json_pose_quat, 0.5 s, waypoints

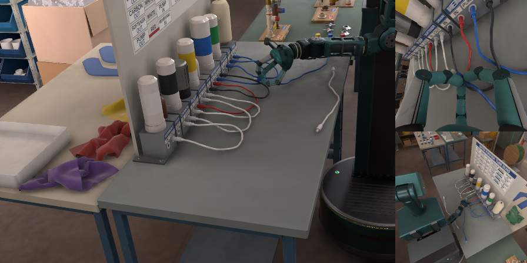R 292 -457 62, 42 -69 -59, -43 42 -80, 7, tips 0 -6 129, 12 7 136, -13 7 136. Base. Camera 1940 -53 850, -80 -33 -50, -31 94 -12
{"arm": {"position": [0.292, -0.457, 0.062], "rotation": [0.090, -0.304, 0.837, -0.445], "gripper": 0.007, "thumb": [0.000, -0.006, 0.129], "index": [0.012, 0.007, 0.136], "middle": [-0.013, 0.007, 0.136]}, "base": [0.000, 0.000, 0.000]}

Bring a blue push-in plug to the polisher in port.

{"arm": {"position": [0.227, -0.526, 0.067], "rotation": [-0.081, -0.132, 0.886, -0.437], "gripper": 0.000, "thumb": [0.000, -0.006, 0.130], "index": [-0.002, -0.001, 0.124], "middle": [0.002, -0.001, 0.124]}}
